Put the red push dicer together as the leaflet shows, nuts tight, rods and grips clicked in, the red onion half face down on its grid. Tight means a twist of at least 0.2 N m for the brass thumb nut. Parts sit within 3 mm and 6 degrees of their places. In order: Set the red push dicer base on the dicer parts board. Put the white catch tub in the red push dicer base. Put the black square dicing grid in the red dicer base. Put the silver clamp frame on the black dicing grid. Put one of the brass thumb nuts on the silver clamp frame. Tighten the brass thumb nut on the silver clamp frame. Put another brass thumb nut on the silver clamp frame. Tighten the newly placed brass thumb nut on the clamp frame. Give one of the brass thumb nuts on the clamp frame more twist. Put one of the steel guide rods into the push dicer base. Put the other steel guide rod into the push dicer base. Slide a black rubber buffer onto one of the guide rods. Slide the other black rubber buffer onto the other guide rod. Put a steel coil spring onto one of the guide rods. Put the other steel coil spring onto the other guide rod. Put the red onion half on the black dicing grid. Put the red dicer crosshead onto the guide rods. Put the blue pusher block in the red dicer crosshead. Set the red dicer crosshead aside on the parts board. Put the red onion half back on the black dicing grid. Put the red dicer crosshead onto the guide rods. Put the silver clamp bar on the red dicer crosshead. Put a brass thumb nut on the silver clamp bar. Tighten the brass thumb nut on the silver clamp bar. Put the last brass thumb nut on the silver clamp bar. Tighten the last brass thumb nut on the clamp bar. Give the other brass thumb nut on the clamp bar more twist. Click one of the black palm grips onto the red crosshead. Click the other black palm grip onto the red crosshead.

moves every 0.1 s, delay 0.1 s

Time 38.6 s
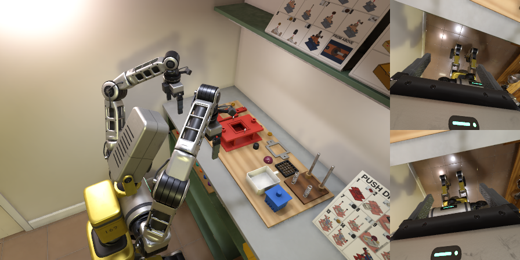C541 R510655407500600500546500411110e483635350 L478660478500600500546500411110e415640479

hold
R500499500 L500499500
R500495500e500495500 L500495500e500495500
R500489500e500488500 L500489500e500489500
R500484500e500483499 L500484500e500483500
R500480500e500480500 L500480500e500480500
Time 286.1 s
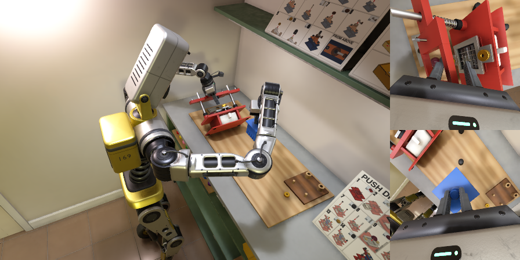C541 R575673456504595531599500487021e549651375 L537701547543590500501499400044e445654563

R512504465e494506473 L505492496500486510500
R509503475e495502481 L504492496499486511500
R504501487 L504491496498486511500
L504491495497486510500
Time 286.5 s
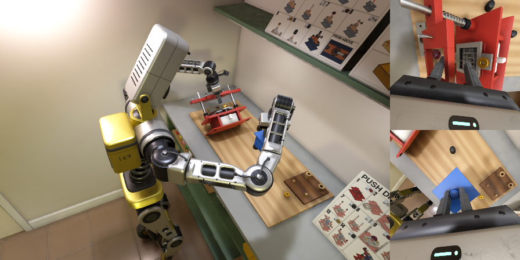C541 R580675442504595531599501487021e547652366 L539699546527596506522500402044e456651560

R500500500 L504493496497488509500
L503494496498491507500
L502496497499494504500
L501497497499496502500
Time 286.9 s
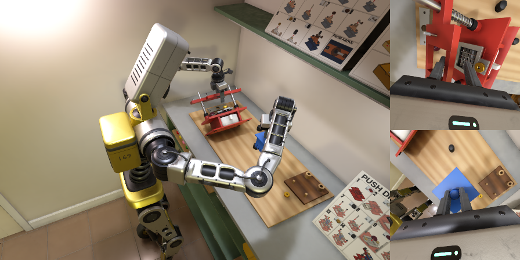C541 R580675442503595531599501487021e547652366 L540697544514599505537500407044e462649558

L501498499500498501500
hold
hold
L500496500500500500484
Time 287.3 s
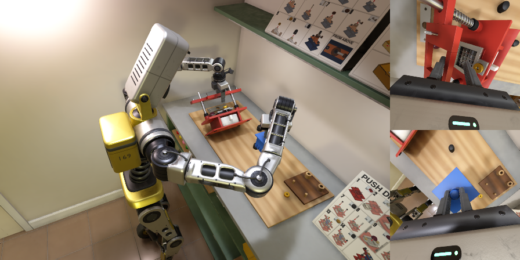C541 R580675442504595531599501487021e547652366 L540696544513599506540500408044e463649557

L499494501
L501494497
L502496496
L503495494
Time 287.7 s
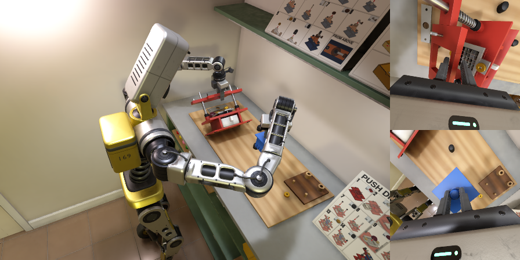C541 R580675442504595531599501487021e547652366 L540695544512599505539500408029e464648557

L503495492
L504496491
L504497489
L505497489
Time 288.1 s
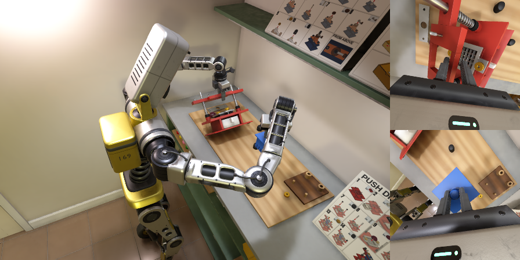C541 R580675442504595531599501487021e547652366 L542693541513599505540500408029e466648556

L505498489
L504498490
L504498490
L504498490
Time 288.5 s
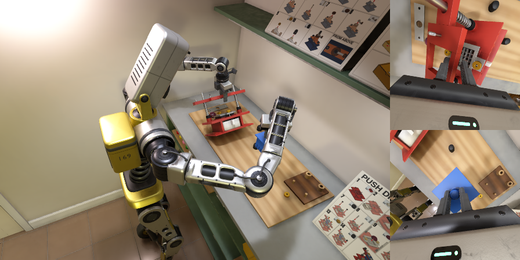C541 R580675442503595531599501487021e547652366 L544692536513599506539500408028e469647555

L504499489
L504499490e506496496
L505499489e507495495
L506499487
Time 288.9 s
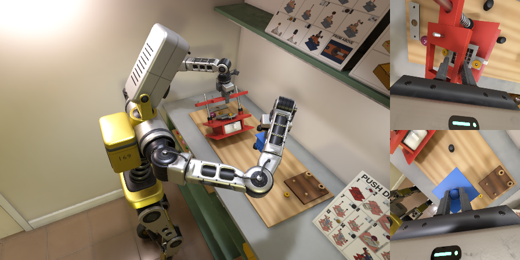C541 R580675442503595531599501487021e547652366 L546692531513599505539500408029e472646552

L506500485
L507500484
L507501483
L508502482
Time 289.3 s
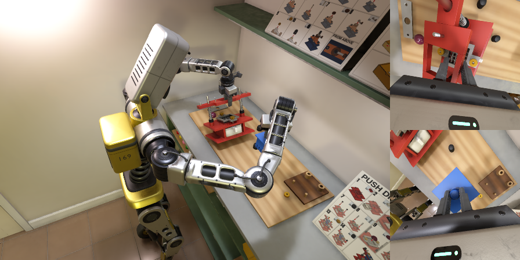C541 R580675442503595531599501487021e547652366 L549692524513599505539500408029e477646549

L508503481
L508504482
L507505483
L507505485
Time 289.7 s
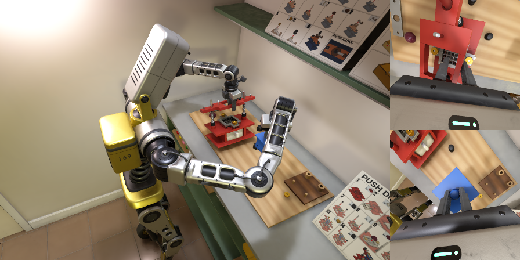C541 R580675442503595531599501487021e547652366 L553694514513599505539500408029e483647544

L506505486
R499499500 L505505489
L504505491
L503505493e507498493
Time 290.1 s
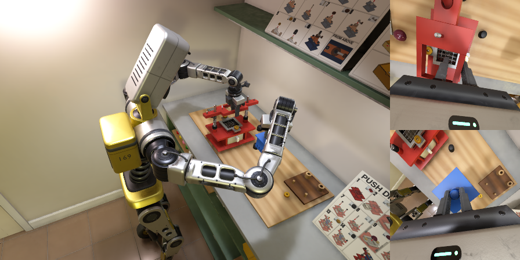C541 R580675441503595531599501487021e547652366 L556696507513599505539500408030e487648540

L503504494
L502503497
L502503495
L502504494
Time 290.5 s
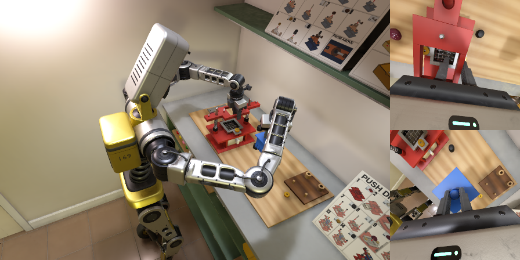C541 R580675442504595531599500487021e547652366 L557698504513599505540500408028e489648538

L502503495
L501502498
hold
hold
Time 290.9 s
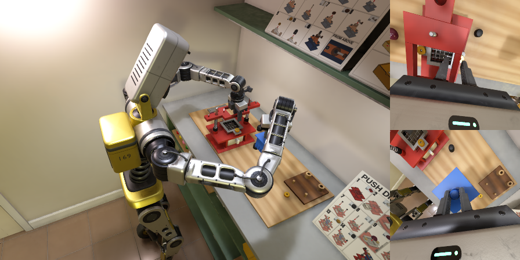C541 R580675442503595531599501487021e547652366 L558699502513599506540500408028e490648537

hold
L500494499500500500540
L500487500500500500540
L500481500500500500540
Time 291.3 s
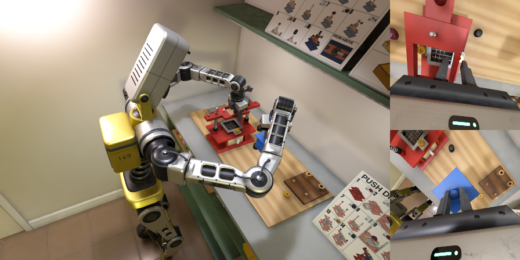C541 R580675442503595531599501487021e547652366 L558697502513599505540500408058e490647537

L500479500500500500540
L500479500500500499538
L499482501
L497487504501500499500
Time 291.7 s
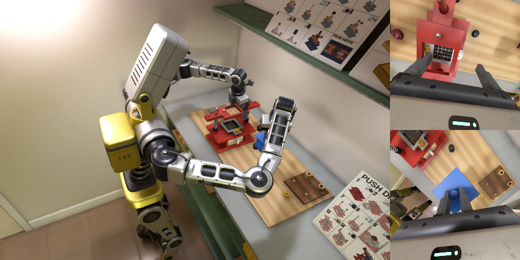C541 R580675442503595531599501487021e547652366 L558688502514599505540500408106e490643536

L495493509501500498500
L492497515501500497500
L490499519501500497500
L491501517501500497500
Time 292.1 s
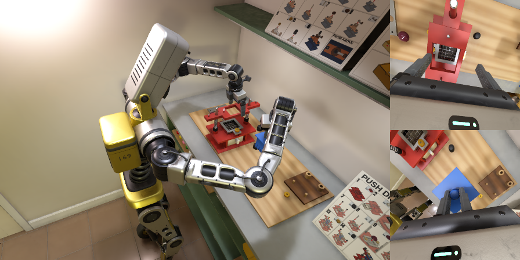C541 R580675442503595531599501487021e547652366 L555686508517598507540500408106e485643542

L493504513501500498500e488499511
L496507507
L499508502
L500508500
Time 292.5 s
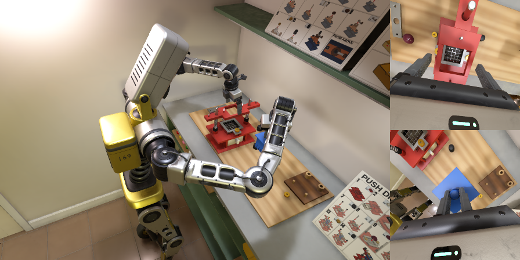C541 R580675442503595531599501487021e547652366 L553689511519598508540500408106e482644545

L500507499
L500507500
L500508500
L499508500
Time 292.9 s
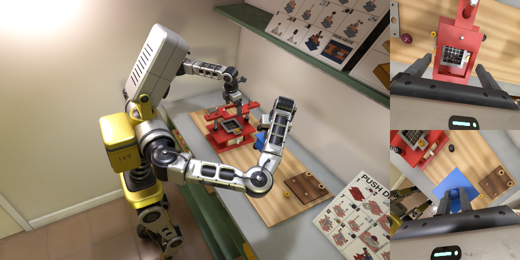C541 R580675442504595531599501487021e547652366 L553692511519598508539500408106e482645545

L500506500
hold
L500501500
hold
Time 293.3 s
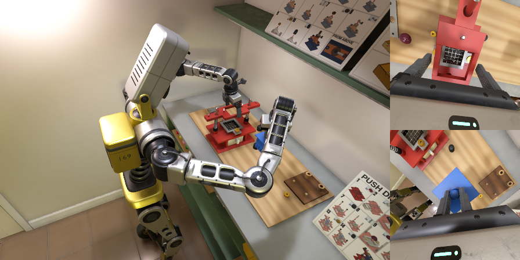C541 R580675442503595531599501487021e547652366 L553694511519598508539500408106e482646545

hold
L500499500500500500460
L500499500500500500460
L500500500500500500460
L500500500
hold
L500500500500500500460
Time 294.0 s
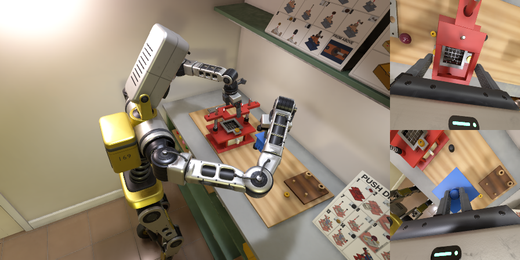C541 R580675442503595531599501487021e547652366 L553694511519598508540500408092e482646545

L500500500500500500490
L500500500500500500490
L500500500500500500490
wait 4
L500498500
L500497500
L500493500
L499489500
L500484500
L500483500
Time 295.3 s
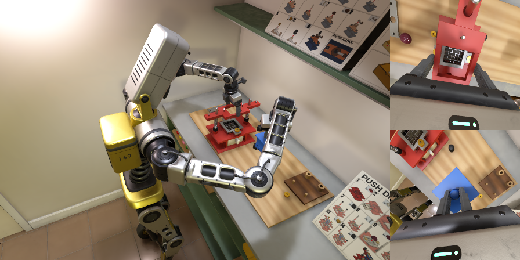C541 R580675442503595531599501487021e547652366 L553691511519598508540500408092e482645545

L499479500
L499478500
L500478500501500499500
L499480500
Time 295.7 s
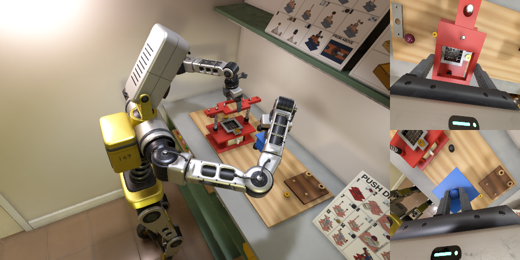C541 R580675442503595531599501487021e547652366 L553683511519598508540500408092e482641544

L499480500
L500481500
L499484499
L499487499
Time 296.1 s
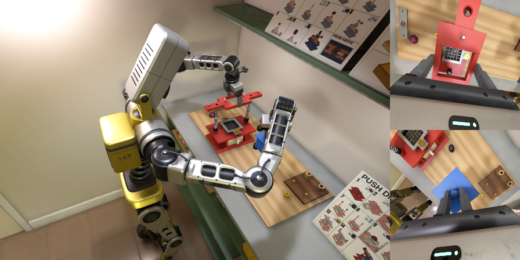C541 R580675442503595531599501487021e547652366 L553676512519598508540500408092e482638543

L499492499e499494499
Le499496500
L500498500
hold
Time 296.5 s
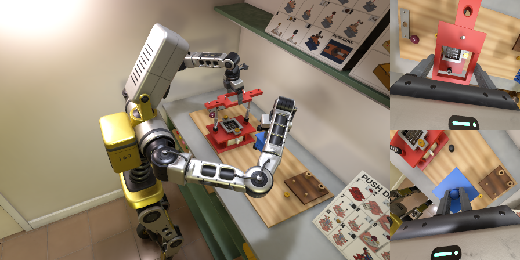C541 R580675442503595531599501487021e547652366 L553674511519598508540500408092e482637543

R500499498 L500498499
R503497487 L501498493
R507495473 L503498486
R510493459 L506498479
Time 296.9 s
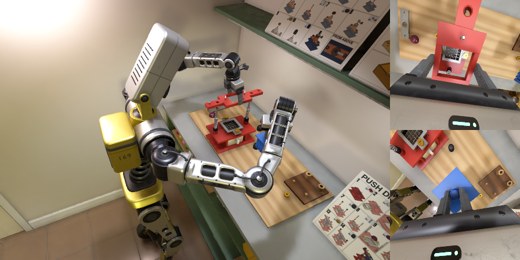C541 R581675438504595531599501487021e546652363 L554674510519598508539500408092e484637541

R512492451 L508498474
R513492450 L510500468
R512493454 L511502463e518497476
R509494463 L512506461e519498473
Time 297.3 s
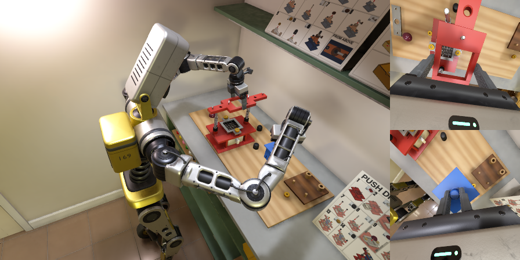C541 R586672418503595531599501487021e541652352 L558675497519598508540500408092e491636532

R506495474 L512509460e518501472
R503497487 L512515461e517505472
L511519464e516508473
L509524467e514511475
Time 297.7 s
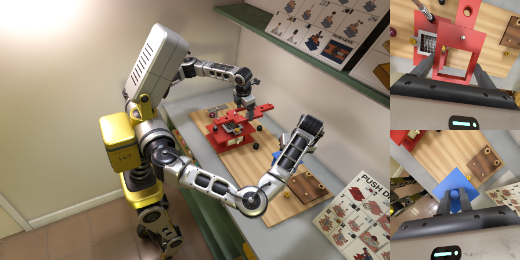C541 R589671409503595531599501487021e539652349 L563681481519598509540500408092e499638520

L508527468499501500500e512514477
L507530471e511515478
L506532474e509517480
R499499500 L505534476e508518480
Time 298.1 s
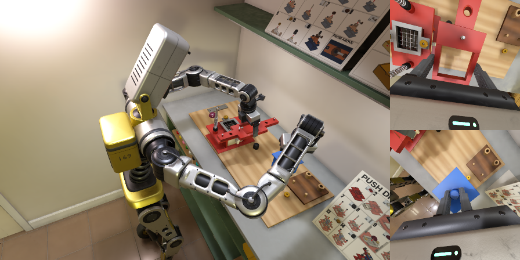C541 R589671409503595531599501487021e539652349 L567694467519598508539500408092e504645510

L505535478e506518481
L504537481e505520482
L503538483e504520481
L502538486e504520482
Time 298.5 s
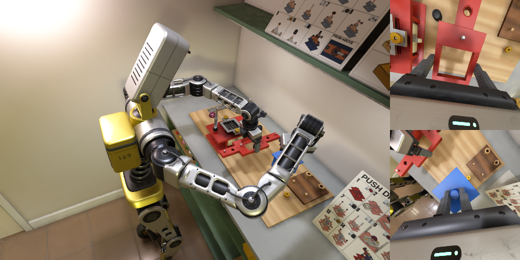C541 R589671409503595531599501487021e539652349 L569711458519598508539500408092e506654502

L502536490e501519487
L501534494e500520490
L500529497e500518492
L499522499e500511495
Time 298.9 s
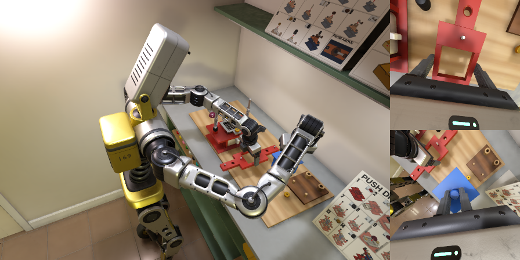C541 R589671409503595531599501487021e539652349 L570727454519598508539500408092e506663497

L499516500
L500507500
hold
hold
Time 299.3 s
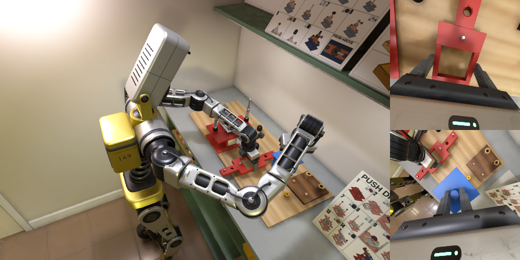C541 R589670409503595531599501487021e539652349 L570733454519598508539500408092e506665496

hold
hold
hold
R499499500 L500497500
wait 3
L499508500
L498518500
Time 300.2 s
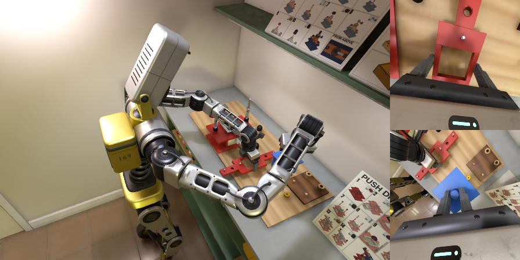C541 R589671409503595531599501487021e539652349 L570733454519598508539500408092e506666496

L498517499
L499509499
L500505500
L500504501
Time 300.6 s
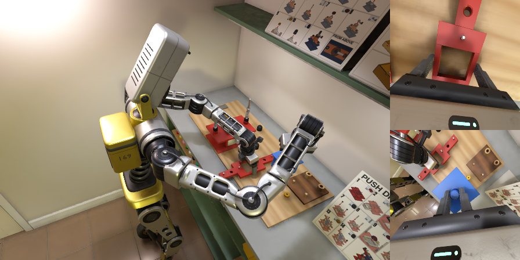C541 R589671409503595531599501487021e539652349 L570740454519598508539500408092e505669494

L500502500
hold
hold
hold
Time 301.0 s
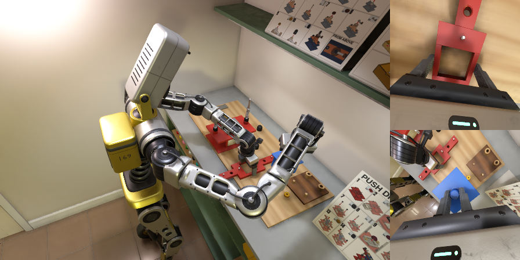C541 R589671409503595531599501487021e539652349 L570742454519598508539500408092e505670494

L500500500500500500514
L500500500500500500510
hold
hold
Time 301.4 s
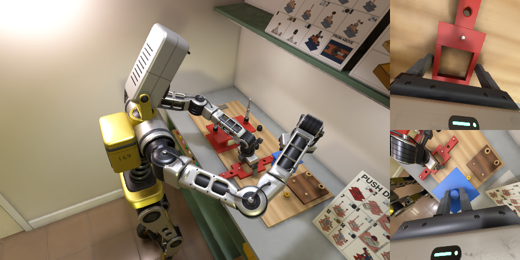C541 R589670409503595531599501487021e539652349 L570742454519598508539500408102e505670493

L499501501
hold
hold
hold
L500486500
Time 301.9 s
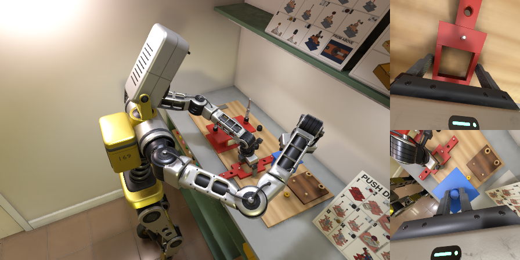C541 R589671409503595531599501487021e539652349 L570742454519598508539500408102e505670494

L500471500
L500457500500498501500e504475506
L499449500500496501500e503470507
L498448504500495501500e502471509
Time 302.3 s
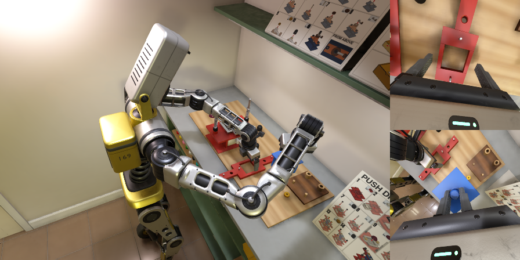C541 R589670409503595531599501487021e539652349 L570725454518598508541500409102e506661497

L496452511499493501500e501474513
L491459527499491502500
L486467543499489502500
L482477554499488502500
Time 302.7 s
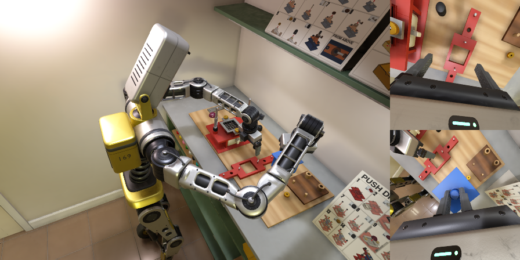C541 R589670409503595531599501487021e539652349 L566707465515598509553500415102e505651509

L480484558499488503500e481490550
L479490560498487503500e477493549
L479493561498486503500e474495546
L479495562498485503500
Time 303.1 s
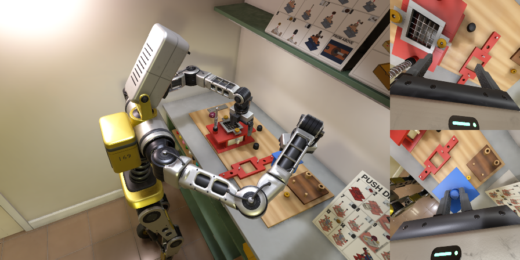C541 R589671409503595531599501487021e539652349 L558701491510599509568500427102e495648530

L479495561498485503500
L479496560498485502500
L479495560498486502500
L479496560498486502500e467499528
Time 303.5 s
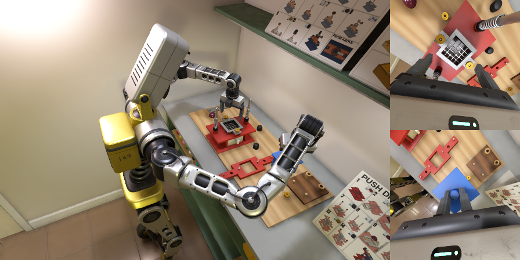C541 R589670409503595531599501487021e539652349 L549699517505600507583500444102e481648546

L479497560498485502500e468498524
L479500560498485502500e471501520
L480505560498486502500e471502517
L480514558498487501500
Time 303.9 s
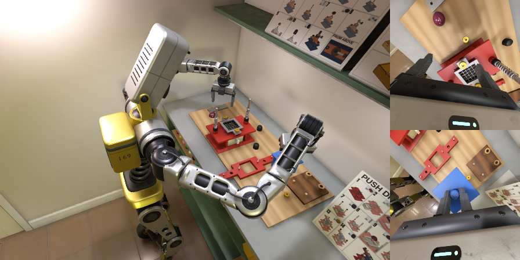C541 R589671409503595531599501487021e539652349 L540700543501600504593500463102e468648555

L482524554498488501500
L485538544498489501500
L489548533499489500500
L494551519499491500500
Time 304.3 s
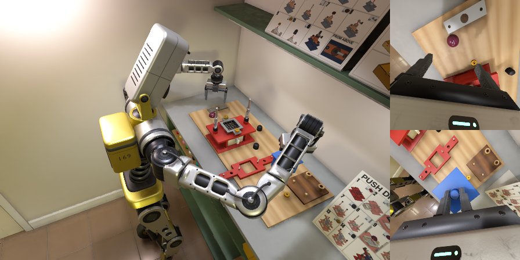C541 R589670409503595531599501487021e539652349 L533715562500600501598500480102e461655558

L497548508499493500500
L499539502500496500500
L499527501500497500500e503508498
L500514500
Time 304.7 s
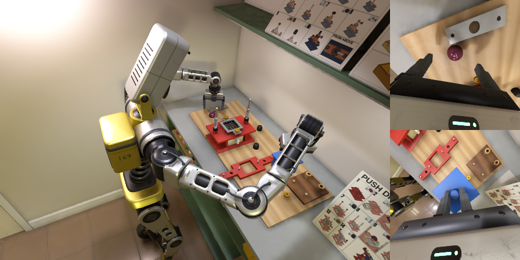C541 R589671409503595531599501487021e539652349 L532732565499600500599501487102e462662558

hold
L500500499
hold
L500501500500500500460
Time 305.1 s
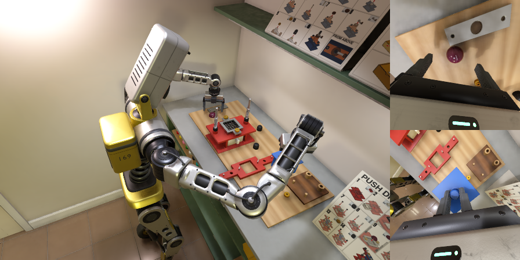C541 R589670409503595531599501487021e539652349 L532733565500600500599500488102e462662557

L500506501500500500460
L500512502500501499460
L500515502
L499515501500500500500
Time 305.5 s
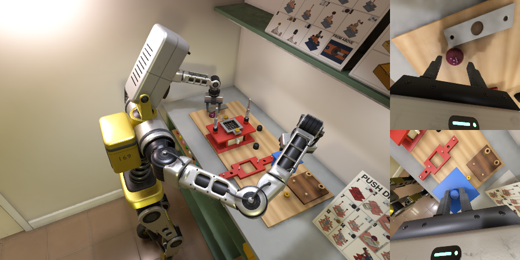C541 R589670409503595531599501487021e539652349 L532737565500600500599500487060e462664557

L500514500
L500513500
L499510500
L500506500
